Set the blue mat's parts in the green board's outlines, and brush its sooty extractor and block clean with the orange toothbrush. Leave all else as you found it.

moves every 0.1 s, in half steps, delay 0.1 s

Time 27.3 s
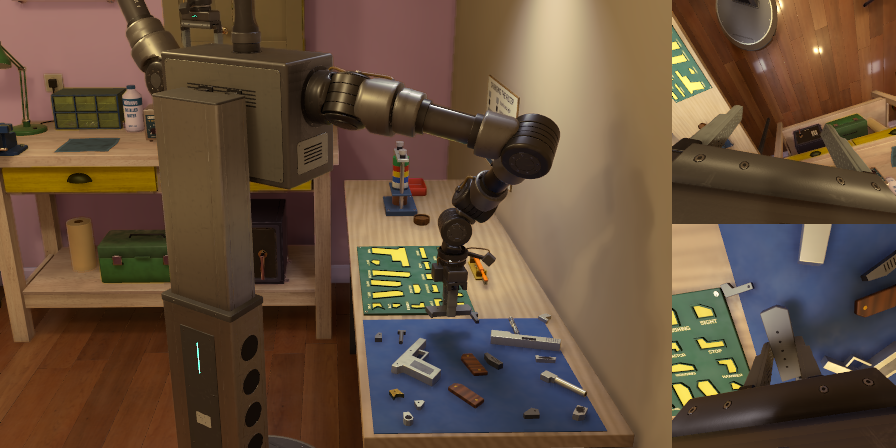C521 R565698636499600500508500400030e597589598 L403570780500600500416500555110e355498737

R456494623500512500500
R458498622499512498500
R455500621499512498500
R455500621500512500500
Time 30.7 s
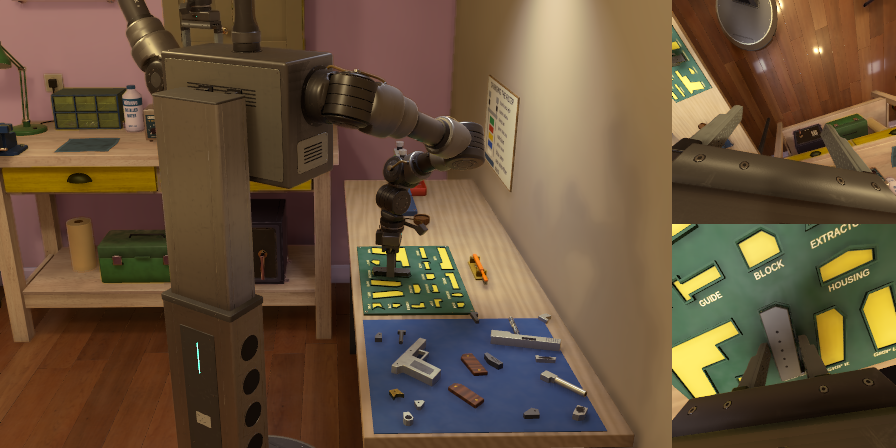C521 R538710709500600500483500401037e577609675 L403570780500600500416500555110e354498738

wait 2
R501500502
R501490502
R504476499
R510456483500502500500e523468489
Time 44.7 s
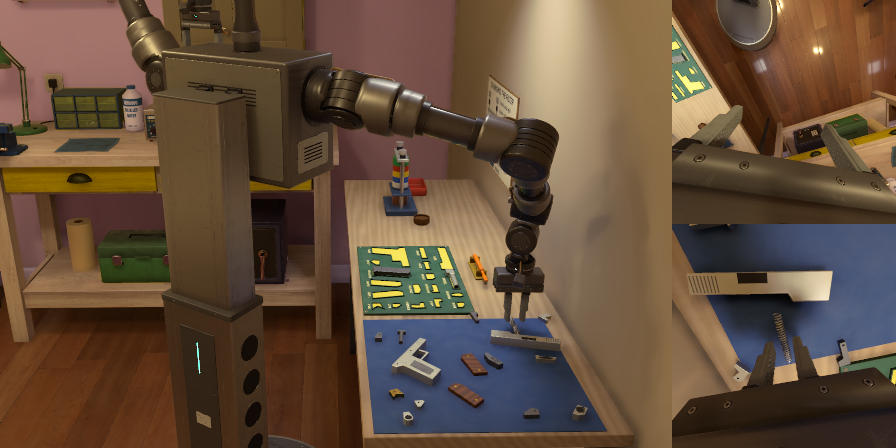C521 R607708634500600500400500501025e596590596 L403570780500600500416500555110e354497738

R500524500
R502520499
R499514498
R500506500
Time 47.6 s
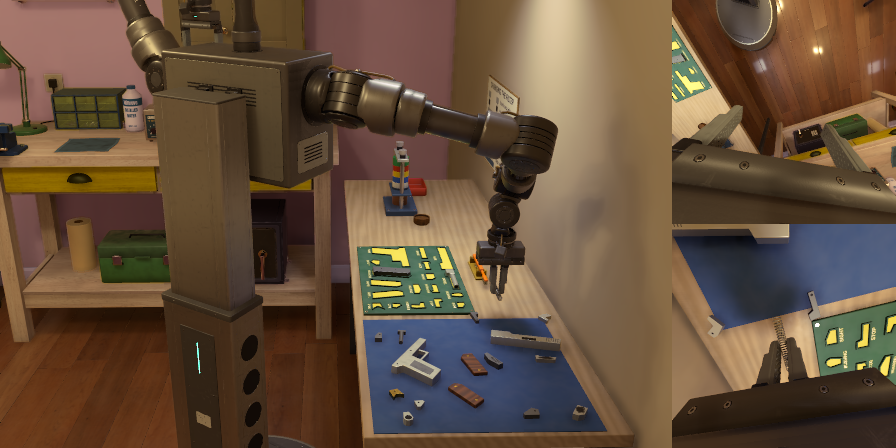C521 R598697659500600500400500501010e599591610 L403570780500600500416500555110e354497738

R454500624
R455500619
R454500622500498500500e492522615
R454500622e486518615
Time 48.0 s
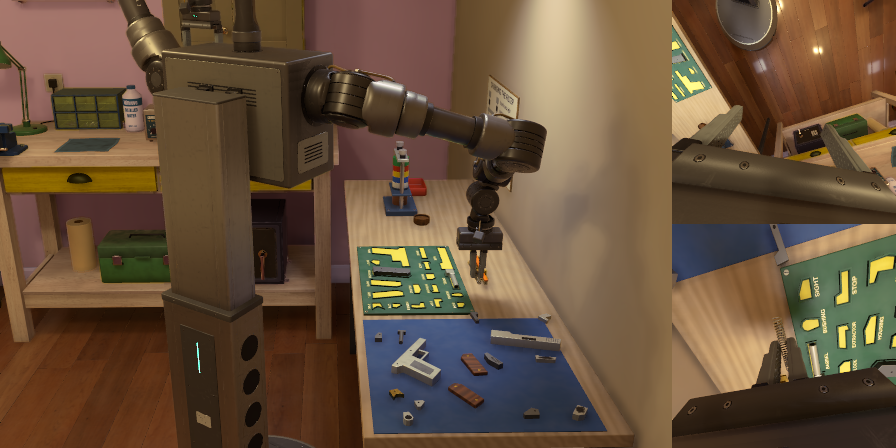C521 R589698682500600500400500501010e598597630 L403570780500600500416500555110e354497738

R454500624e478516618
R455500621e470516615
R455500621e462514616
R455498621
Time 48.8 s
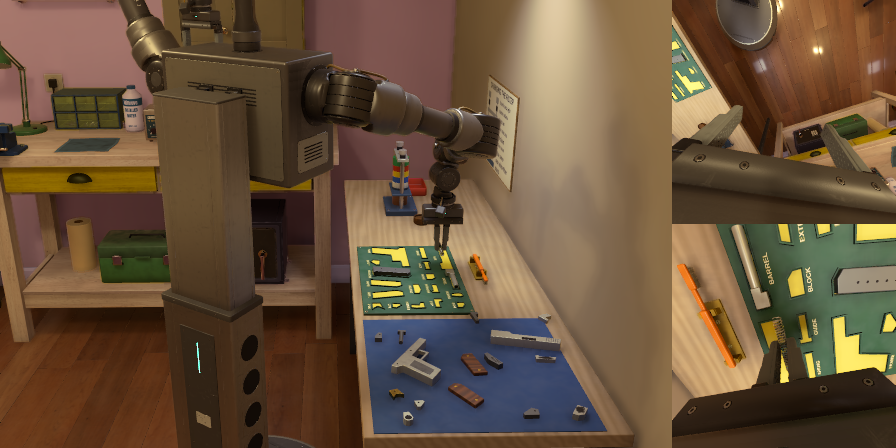C521 R571698731499600499400499499010e581602675 L403570780500600500416500555110e354497738

R461522604
R469534585
R481540559
R489542532
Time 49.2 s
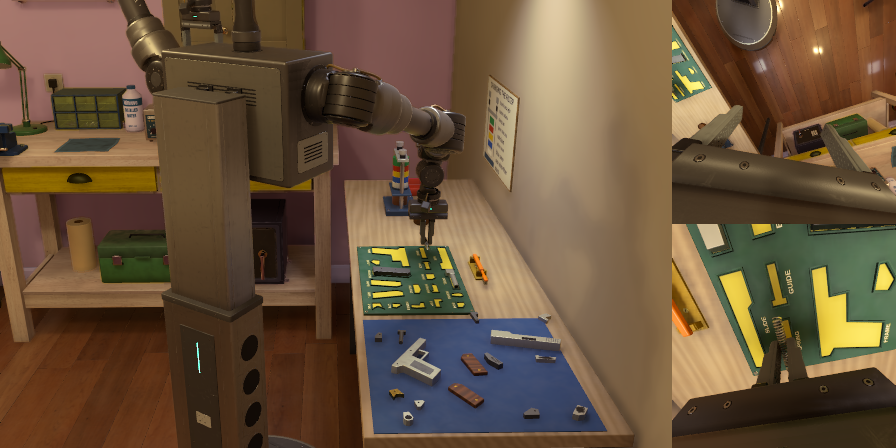C521 R565703745499600499400499499010e563605692 L403570780500600500416500555110e354497738

R496534512
R501520502
hold
hold
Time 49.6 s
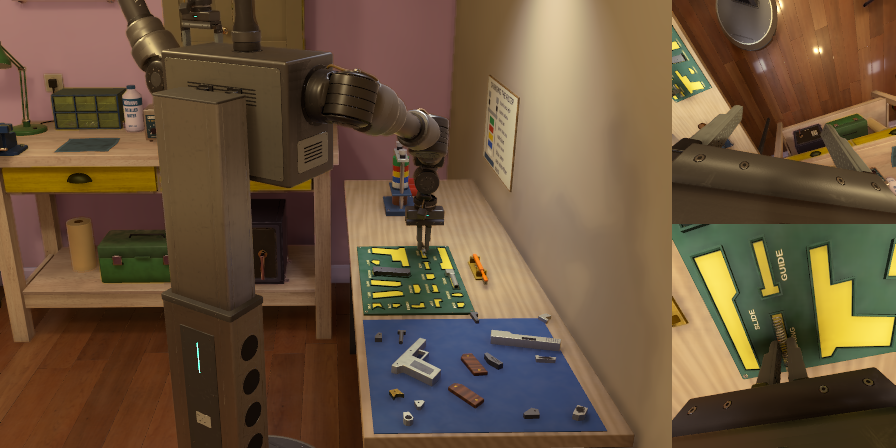C521 R565708746500600500400500499010e558608695 L403570780500600500416500555110e354497738

hold
R499504498
R499506498
R499510498
R500510500
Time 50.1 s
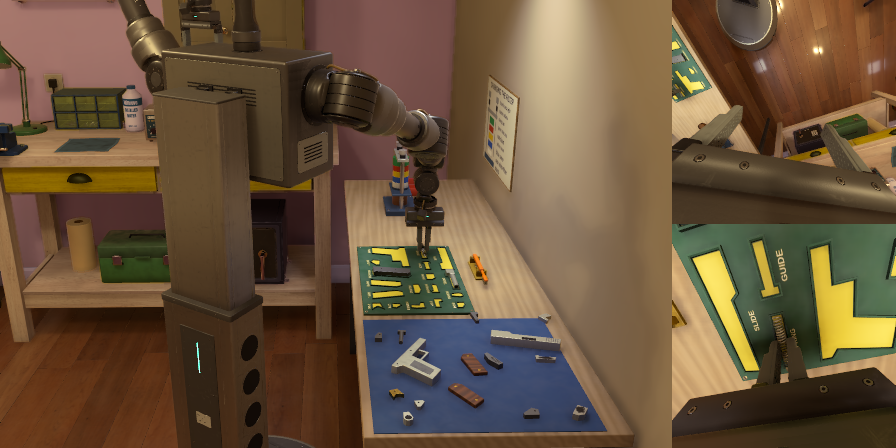C521 R565709746500600500400500499010e558609695 L403570780500600500416500555110e354497738

R500508500
R500504500
R500502500
hold
hold
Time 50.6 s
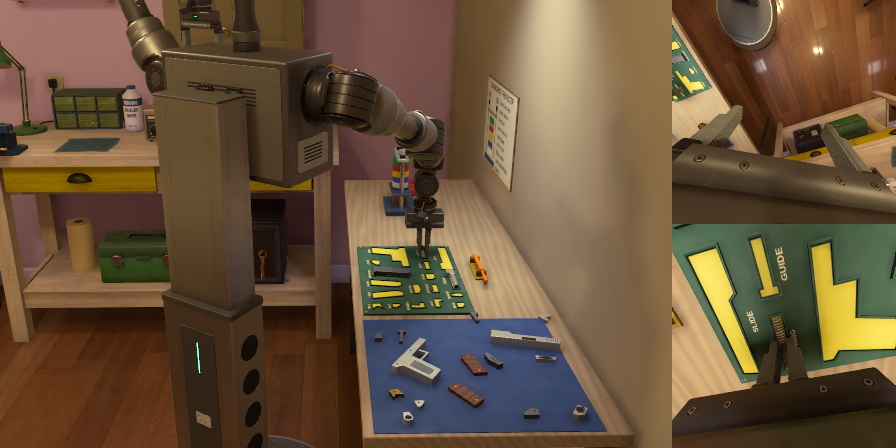C521 R564710746500600500400500499010e556609695 L403570780500600500416500555110e354497738

R500502500500500500530
hold
hold
R504502499
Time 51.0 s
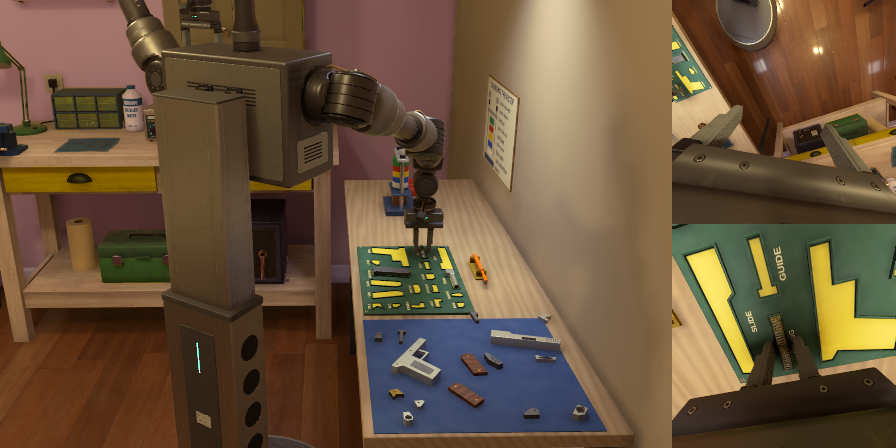C521 R564710746500600500400500499040e556609695 L403570780500600500416500555110e354497738

hold
hold
hold
hold
R500498500
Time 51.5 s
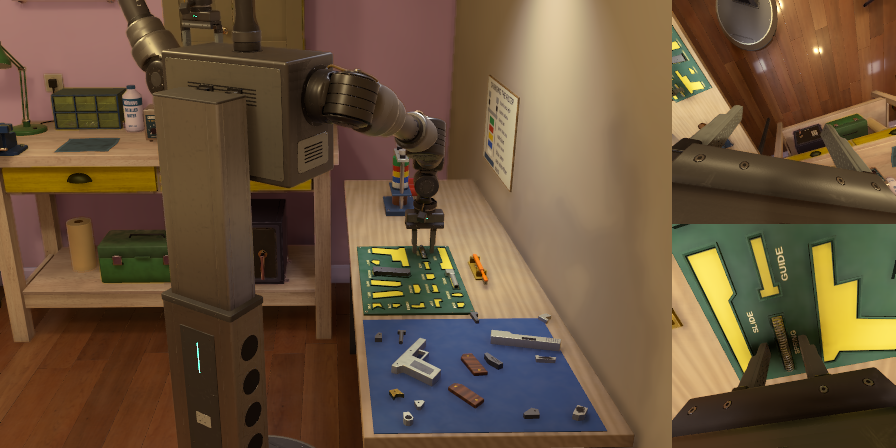C521 R564710746500600500400500499040e556609695 L403570780500600500416500555110e354497738

R502488499
R503474497
R512456482500504500500
R520446464500508500500e578464452
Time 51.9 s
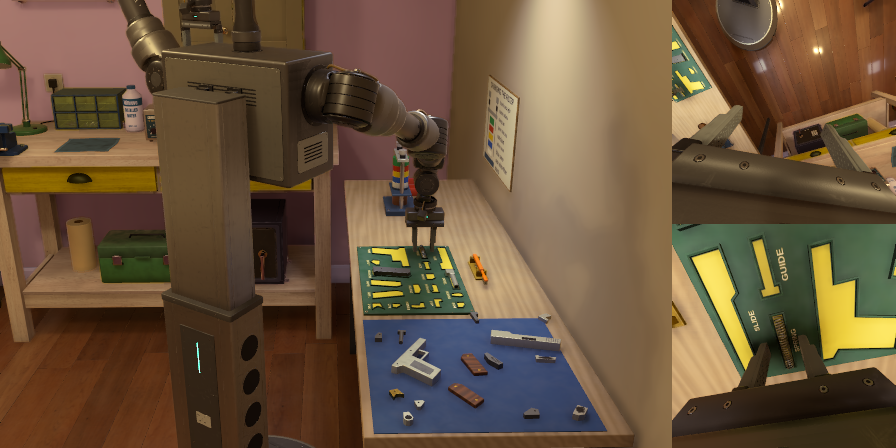C521 R565707746500600500400500499040e561607693 L403570780500600500416500555110e354497738

R541448434500516500500
R554460410501522502500
R565476392501526502500
R566488390501526502500
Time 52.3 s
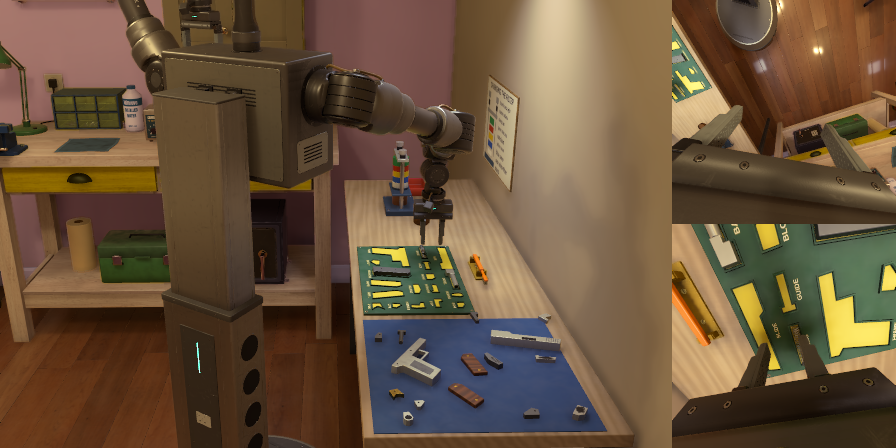C521 R573698733500600500401500510040e580602676 L403570780500600500416500555110e354498738

R564496391498526501500
R565500388498528501500
R566498390500528500500e549488395
R566500390500528500500
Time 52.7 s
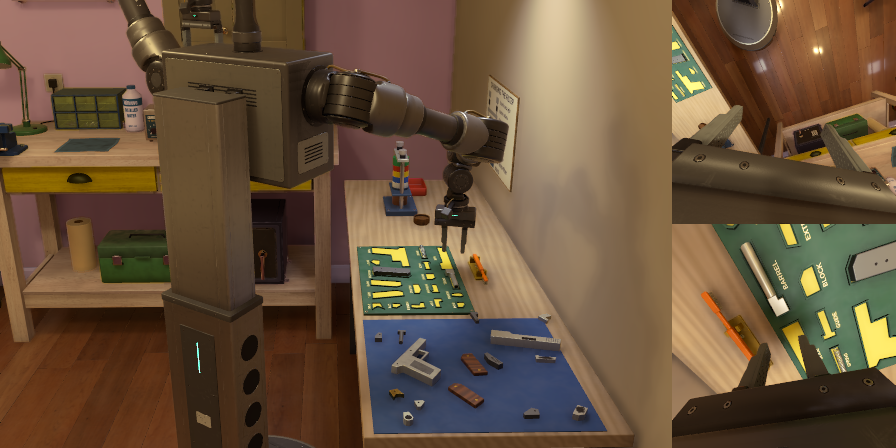C521 R585697713500600500404500528040e591602656 L403570780500600500416500555110e354497738

R568500389500526500500
R565502388500526500500
R568500389500528500500
R566500390500528500500
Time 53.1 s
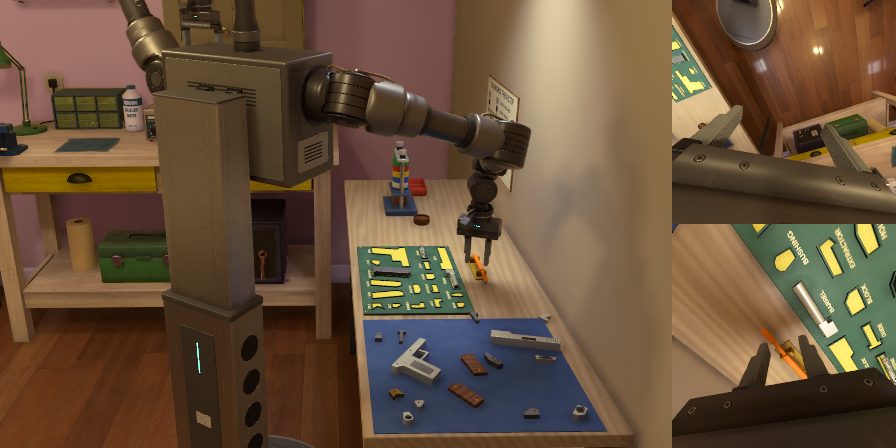C521 R598698692500600500410500544040e597599636 L403570780500600500416500555110e354497738

R566500390500528500500
R565500388498526501500
R566500390500526500500e505476421
R566502390500526500500
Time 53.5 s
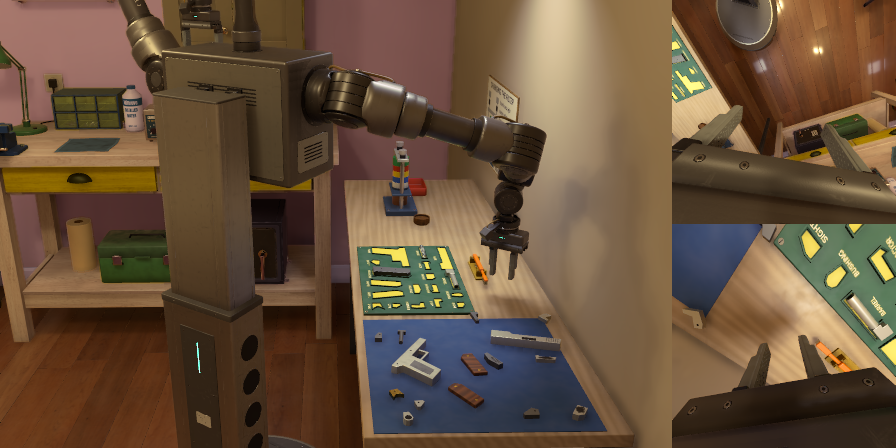C521 R611697671500600500420500559040e598596619 L403570780500600500416500555110e354497738

R567506392501528497500
R563512398500526496500
R554522410499522492500
R543532429501518491500
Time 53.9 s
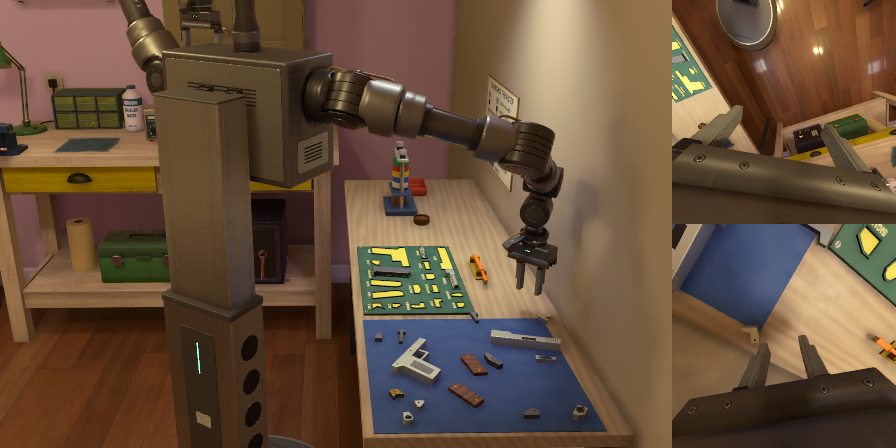C521 R625700649502600500432502574040e598593607 L403570780500600500416500555110e354497738

R526536457501510491500
R513534478501506491500
R504524494
R501512497
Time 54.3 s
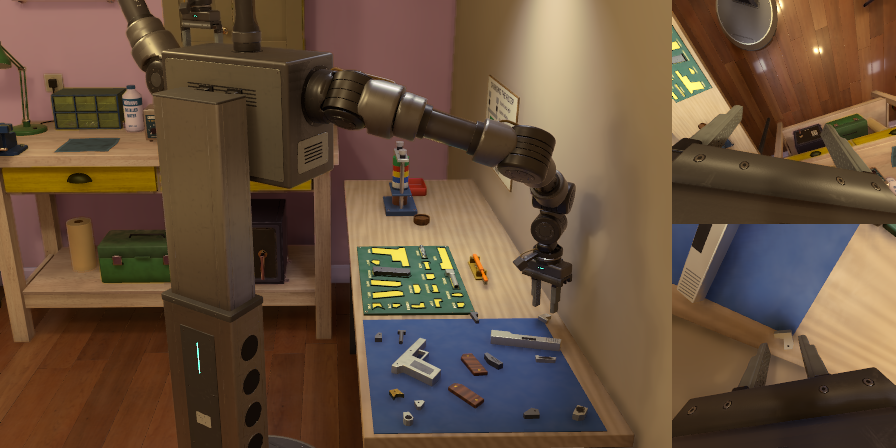C521 R628706643507600500437505577040e597596605 L403570780500600500416500555110e354497738

hold
hold
hold
R499506503
R499514503500502500500
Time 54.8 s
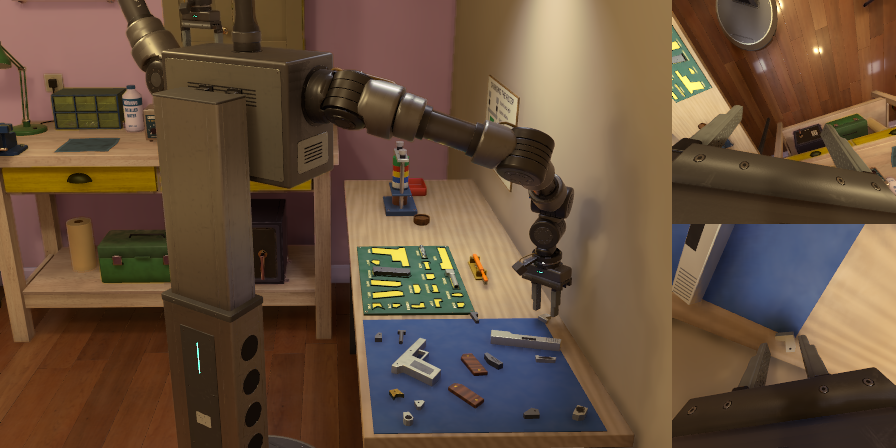C521 R629707643508600500437505577040e597596605 L403570780500600500416500555110e354497738

R499524503
R501526502499504498500
R501520502
R500512500
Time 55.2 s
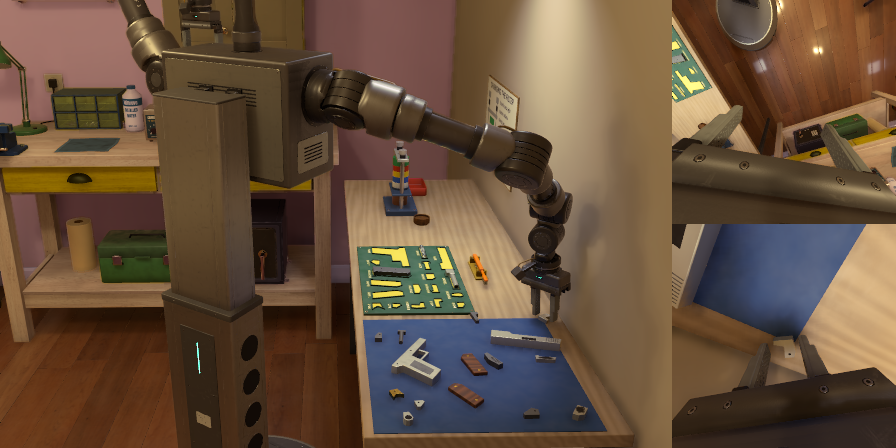C521 R628711644508600500438505578040e596599608 L403570780500600500416500555110e354497738

hold
hold
R500500500
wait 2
R500500500500500500478
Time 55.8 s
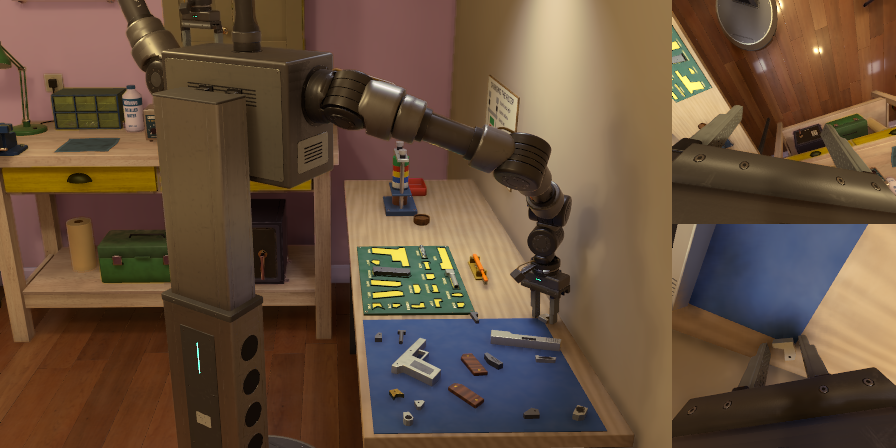C521 R629712644509600500438505578040e596600608 L403570780500600500416500555110e354497738

hold
hold
hold
hold
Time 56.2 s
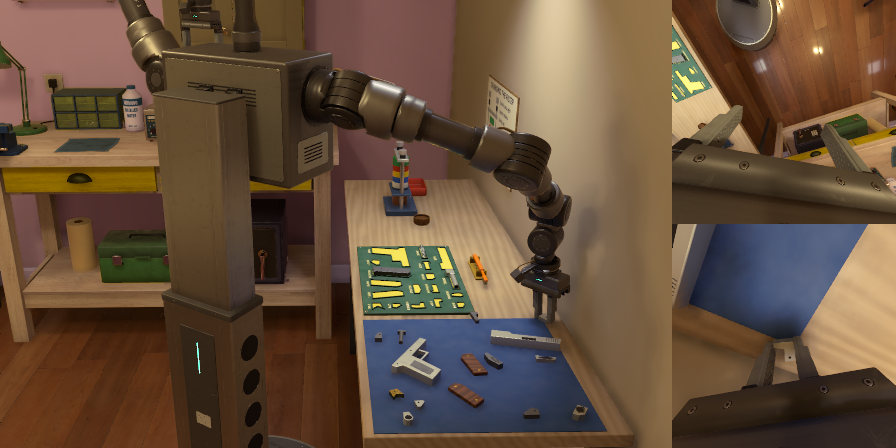C521 R629712644509600500438505578026e596600608 L403570780500600500416500555110e354497738

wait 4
R500498500
R500492500
R500482500
R493466503500492504500
R479450506500480511500
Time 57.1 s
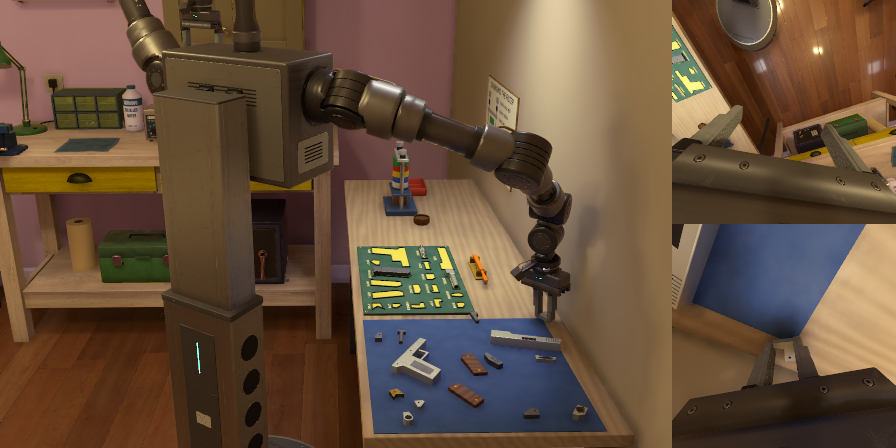C521 R628709644508600500437505578026e596598606 L403570780500600500416500555110e354497738

R463446510498464516500
R447452512499448520500e509466494
R435466515498436518500
R431476517501432514500
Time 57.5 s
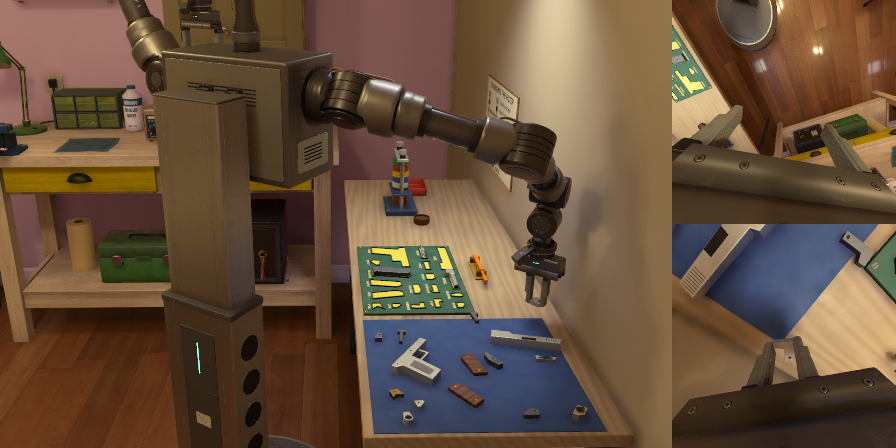C521 R618699646496600500413497550026e598592605 L403570780500600500416500555110e354498738

R428486518502430510500
R428490518502430506500
R429494517505430502500
R429496517505430502500
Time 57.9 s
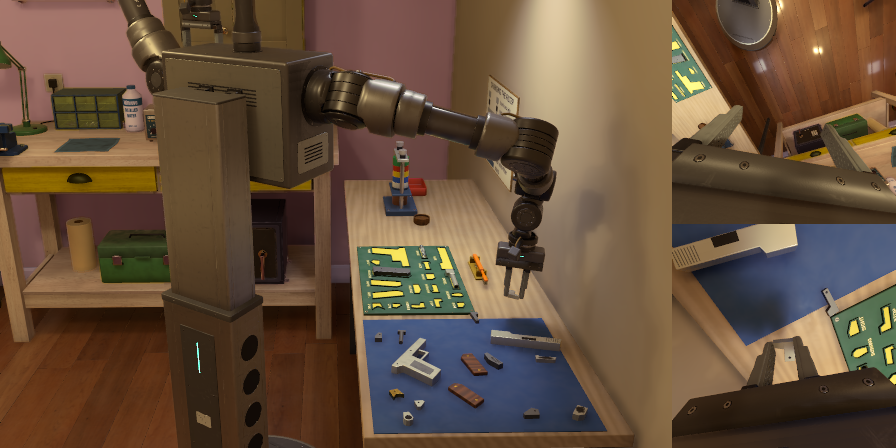C521 R604697649493600499400493506026e598590604 L403570780500600500416500555110e354498738

R429498517505430502500
R428500520504430500500
R429500517504430500500
R429500517505432502500e503500514
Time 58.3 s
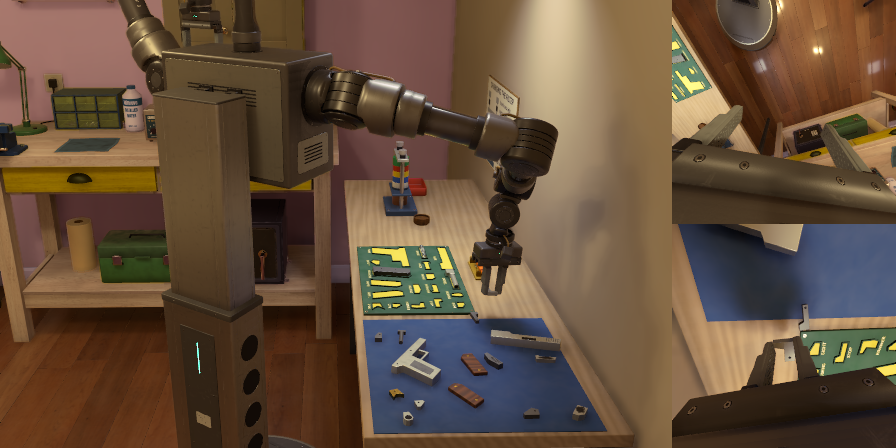C521 R593697652494600499406494466026e598591604 L403570780500600500416500555110e354498738

R429500517505432502500
R428500520505430502500
R428500518504430500500
R429500515504430500500
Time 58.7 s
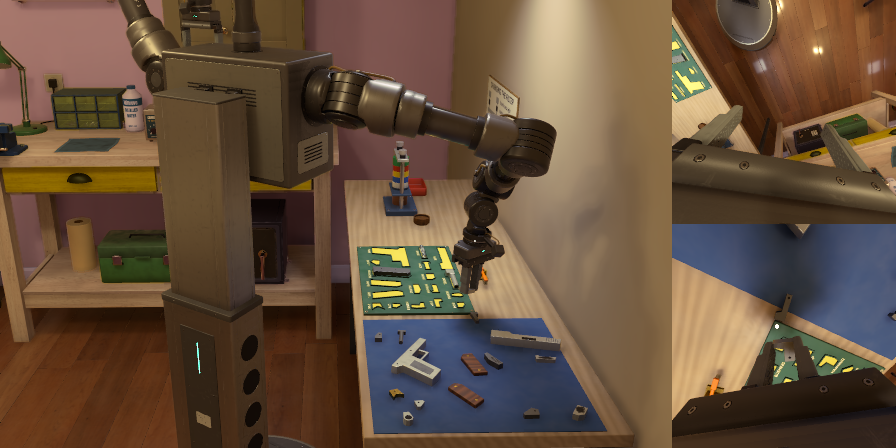C521 R579697656493600499431494428026e598593608 L403570780500600500416500555110e354497738

R429504517505432502500
R428506518505430502500
R429510517505432502500
R431514517506432500500
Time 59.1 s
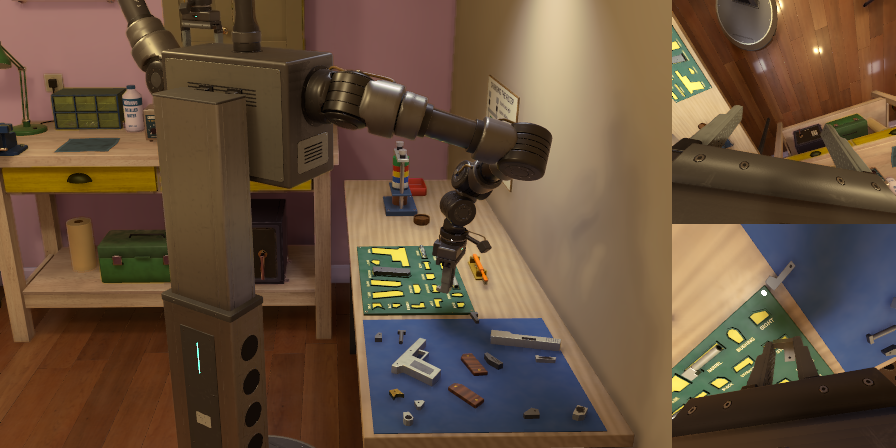C521 R565698659493600499470497405026e598597615 L403570780500600500416500555110e354497738

R437522514504438500500
R445530513504446500500e491532547
R461534509503462501500
R477536507503478501500
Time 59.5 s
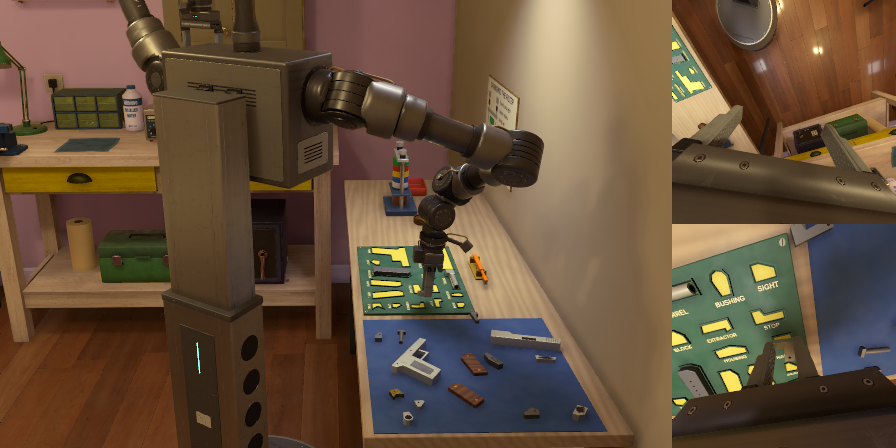C521 R555704661493600499506500400026e596603623 L403570780500600500416500555110e354497738

R490530502502490499500
hold
R499506498
R501500502500500500500
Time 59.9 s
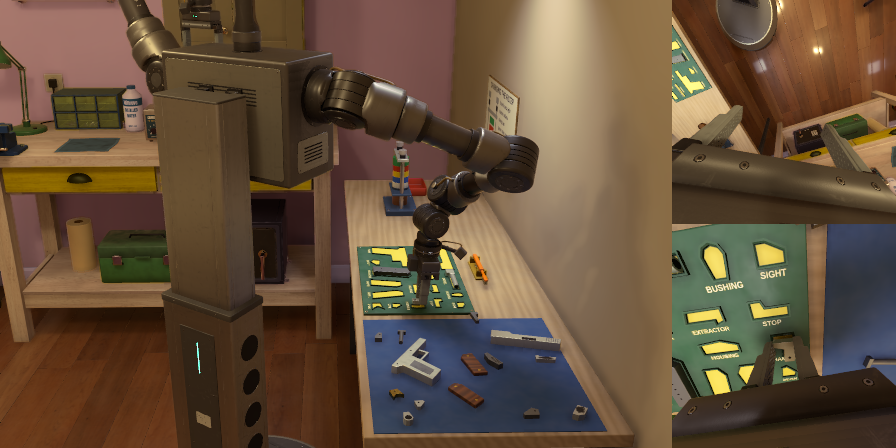C521 R554708661493600500510500401026e595605623 L403570780500600500416500555110e354497738

hold
hold
R500500500
hold
R499504498500498500500
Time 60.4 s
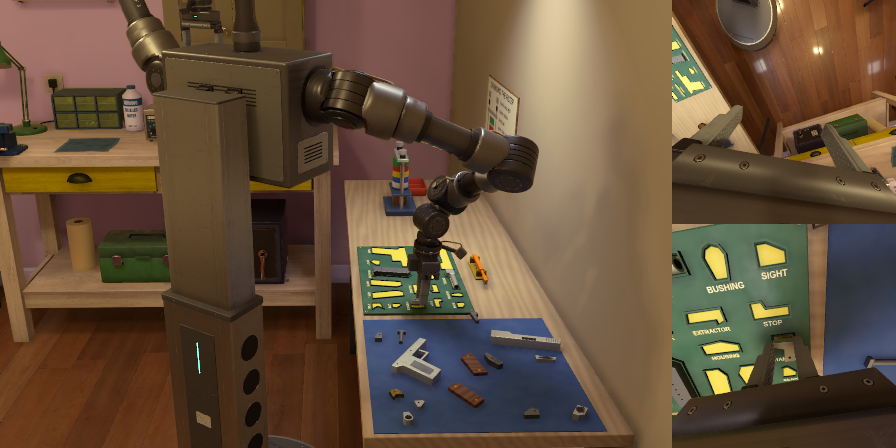C521 R554708662493600499510500401026e595606624 L403570780500600500416500555110e354497738

R499506498500496500500
R500510500500496500500
R500510500
R500508500
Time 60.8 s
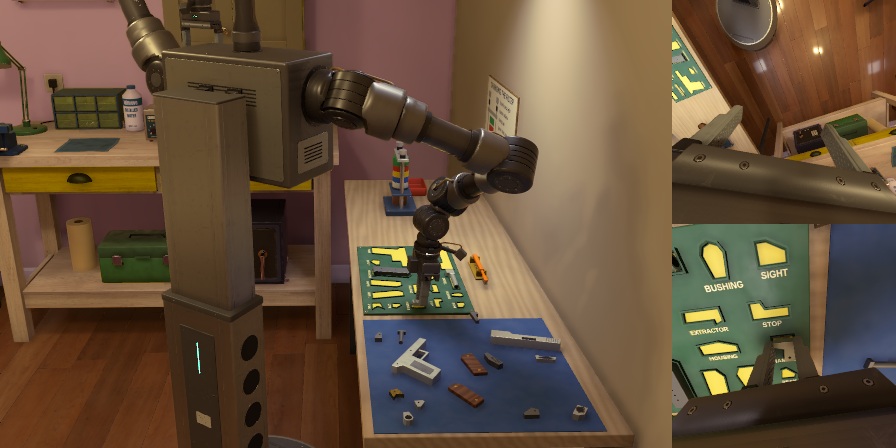C521 R554709661493600499512500401026e595606624 L403570780500600500416500555110e354497738

hold
R502502499
hold
hold
R502502499500500500540
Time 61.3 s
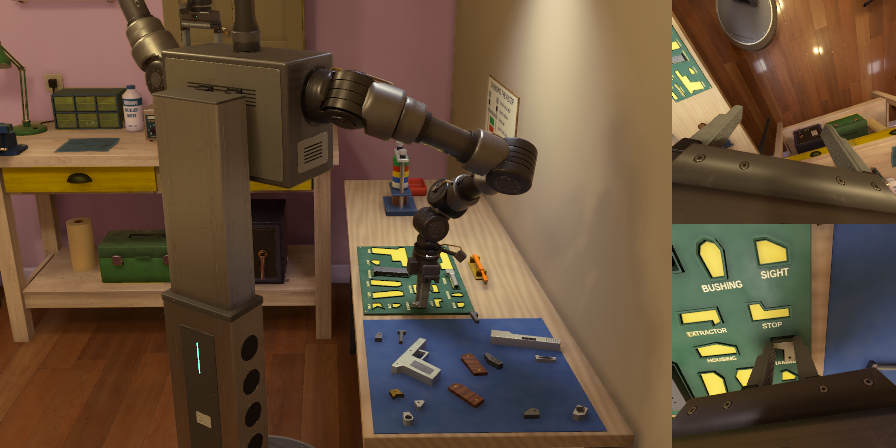C521 R554710661493600499512500401026e595607624 L403570780500600500416500555110e354497738

R502502499500500500540
R502502499500500500540
R499502498500498500540
R498500501500500500540
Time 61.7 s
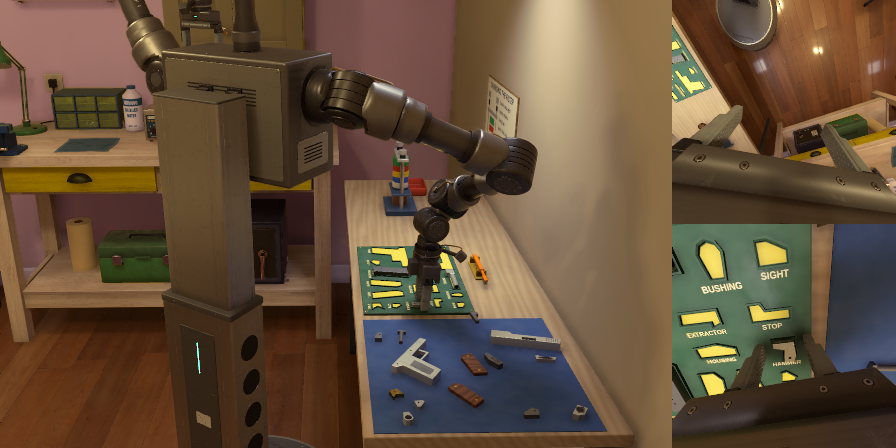C521 R554710661493600499513500401067e595607624 L403570780500600500416500555110e354497738

R498498501
hold
hold
hold
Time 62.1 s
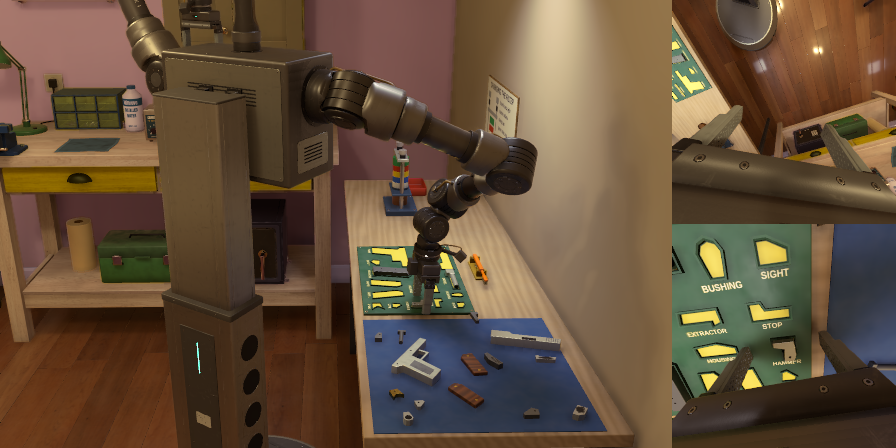C521 R554710661493600499512500401093e595607624 L403570780500600500416500555110e354497738

hold
R499498498
R499490498
R500476496500498500500
R503460486501496497500
R505450468502494495500
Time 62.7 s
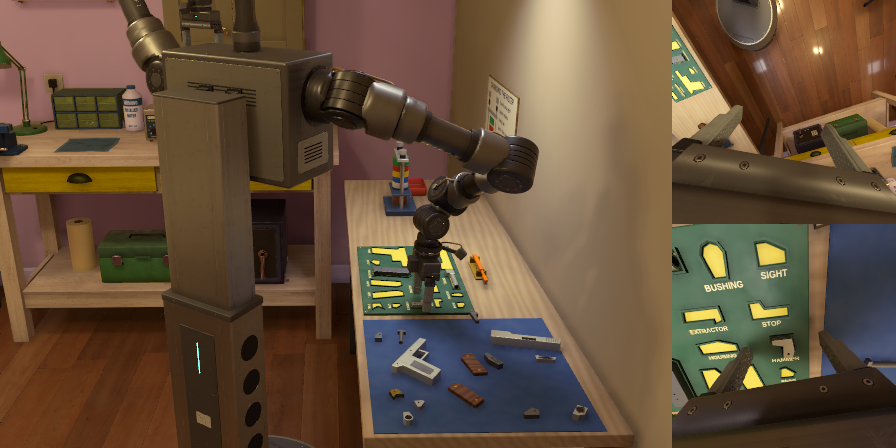C521 R554706661493600499514500401093e596605623 L403570780500600500416500555110e354497738

R507450437501488491500
R509460408501482491500
R512474390501478491500
R514486383500478496500
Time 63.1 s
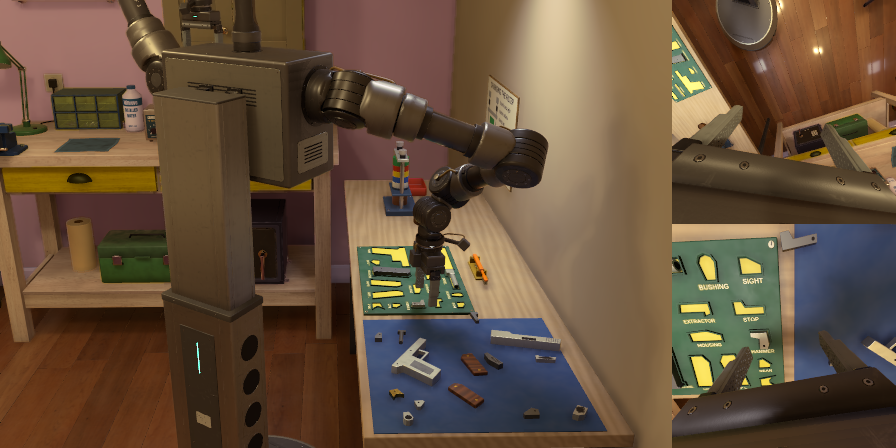C521 R556698646499600500524500403093e597598608 L403570780500600500416500555110e354497738

R513494381501478497500
R514496378500478500500
R513498381500478500500
R514498383500476500500
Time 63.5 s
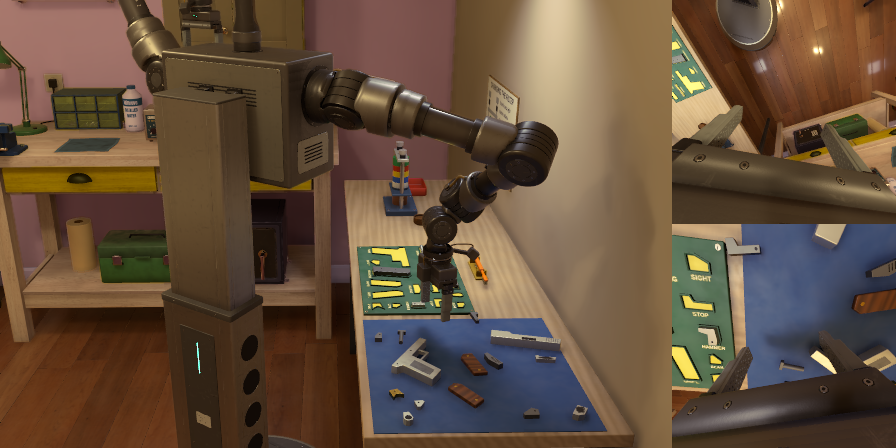C521 R558697623500600500537500407093e592587586 L403570780500600500416500555110e354497738

R513500381500476500500
R515500380500476500500
R515500380500476500500
R515500380502476499500
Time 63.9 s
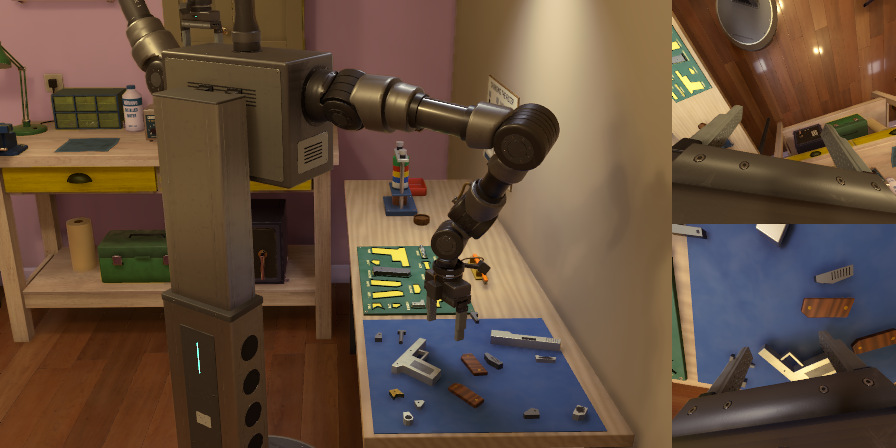C521 R561697600500600499551500414093e587575572 L403570780500600500416500555110e354497738

R513500381502476499500
R514502383500478500500e483468472
R513508387500478500500e489484487
R514516395500480500500e499500496
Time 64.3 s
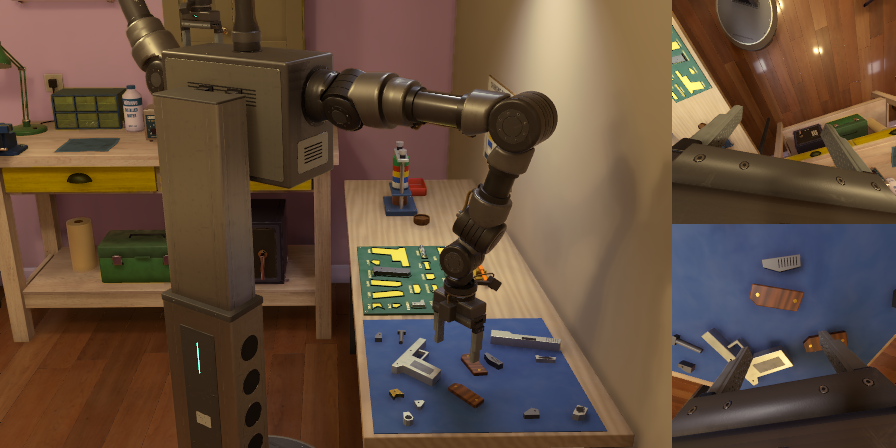C521 R564698578500600500563500422093e583568567 L403570780500600500416500555110e354497738

R511524408500482500500e508522510
R509530432500486500500e511534513
R504534455e510542515
R501534480500496500500
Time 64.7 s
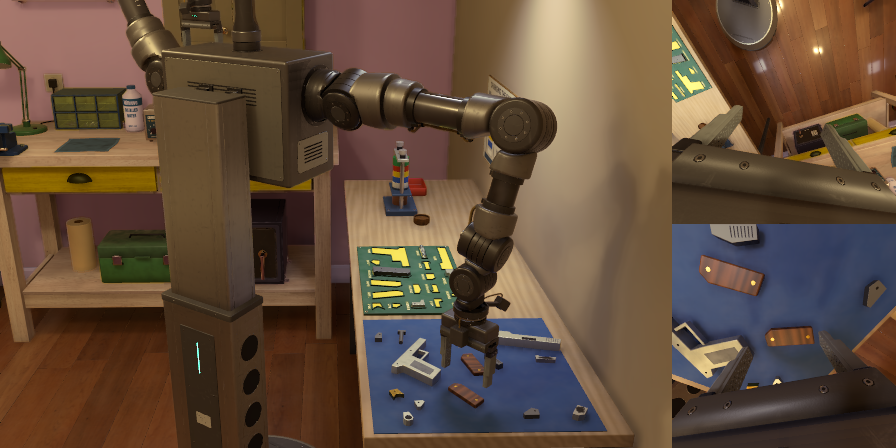C521 R566703564500600500571500429093e585574570 L403570780500600500416500555110e354498738

R500522496
R497512499
hold
hold
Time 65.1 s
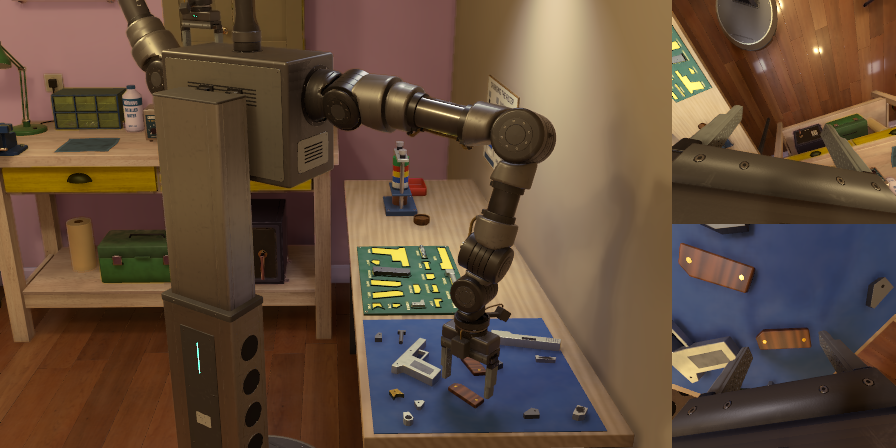C521 R566706563500600500571500430093e585577571 L403570780500600500416500555110e354497738

R501500502
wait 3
R500506500
R500514500
R498522501
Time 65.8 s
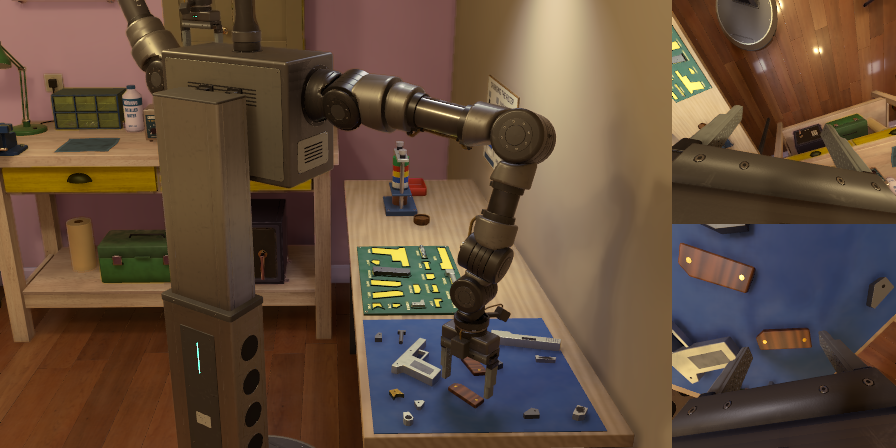C521 R566707563500600500571500429093e585578571 L403570780500600500416500555110e354497738

R498526501
R499520498
R499512498
R501504497
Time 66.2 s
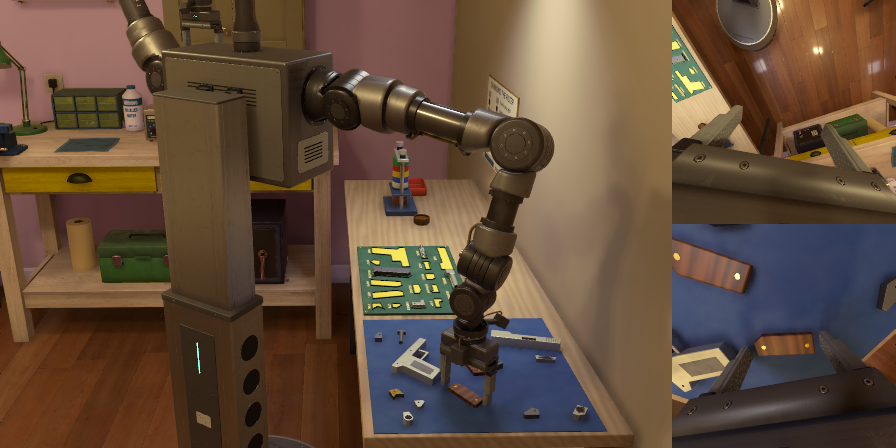C521 R566711563500600500571500430093e586582572 L403570780500600500416500555110e354497738

hold
hold
hold
R500500500500500500478
hold
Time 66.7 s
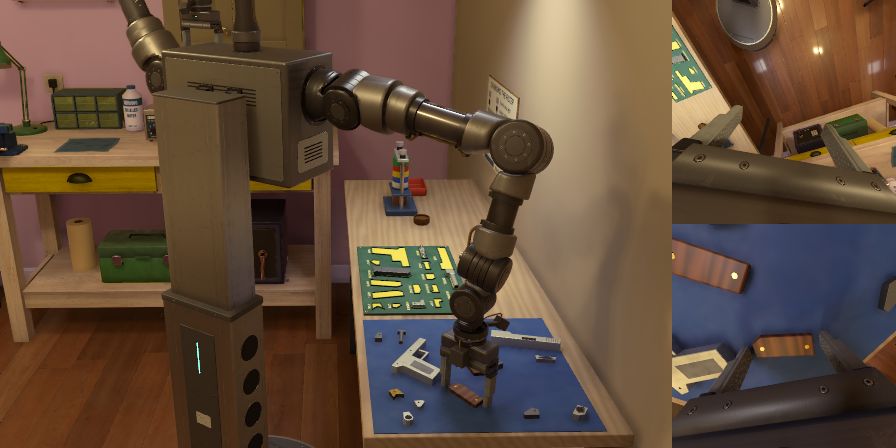C521 R566712563500600500571500430093e586583572 L403570780500600500416500555110e354497738

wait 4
R498500501500500500492
hold
hold
R500500500
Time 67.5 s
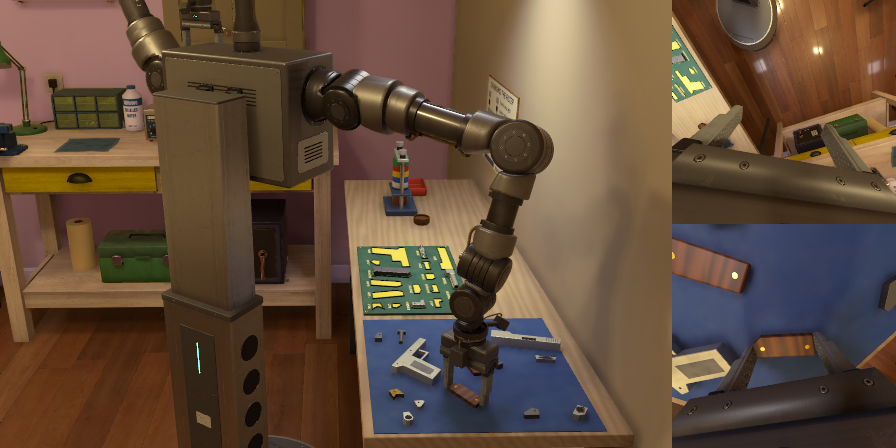C521 R566712563500600500571500429079e586583572 L403570780500600500416500555110e354497738

hold
R500498500
R500496500
R500486500
R501476502500502500500
R500458515500508500500
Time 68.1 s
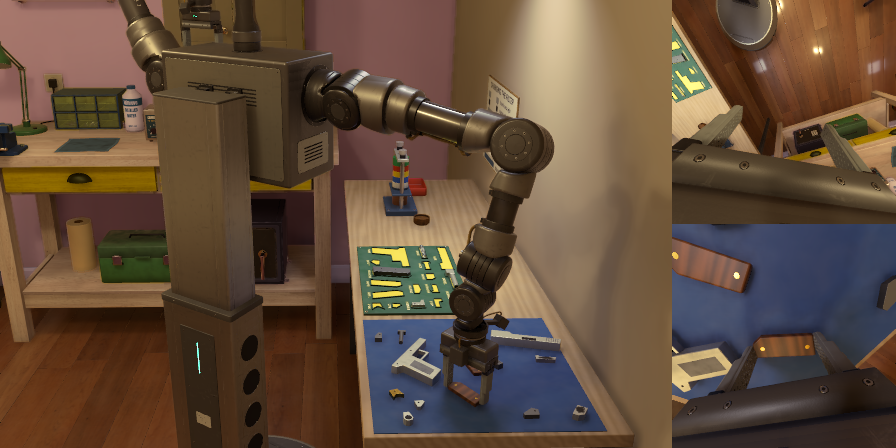C521 R566709563500600500571500429079e586580572 L403570780500600500416500555110e354497738

R496446534500518500500
R493444563500532500500
R490452590500544500500
R488468610500554500500
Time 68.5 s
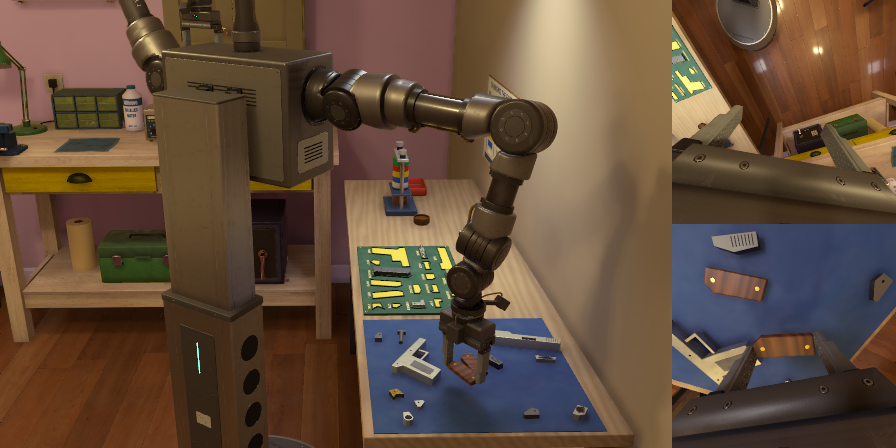C521 R564699576500600500553500415079e585570569 L403570780500600500416500555110e354497738

R487482619500558500500
R482492623500560500500
R481498621500560500500
R481500621500562500500
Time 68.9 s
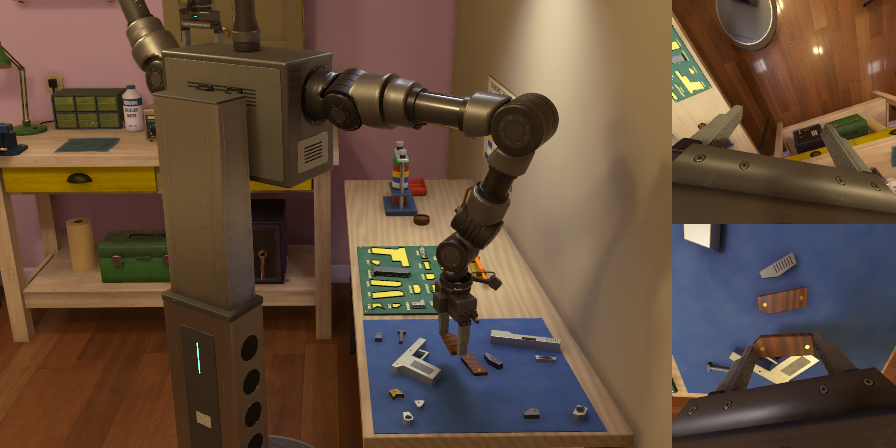C521 R561697599500600500516500401079e586573571 L403570780500600500416500555110e354497738

R480502622500562500500
R477500621500562500500
R474500620500562500500
R474500620500562500500
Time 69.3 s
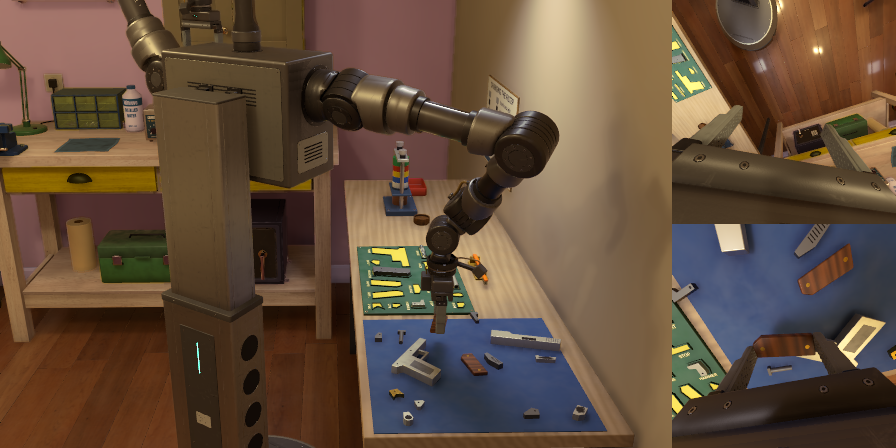C521 R556697622500600500476500403079e590586581 L403570780500600500416500555110e354497738

R473500621500562500500
R472500619500562500500
R469500618498562501500
R467500617498564501500e510564651
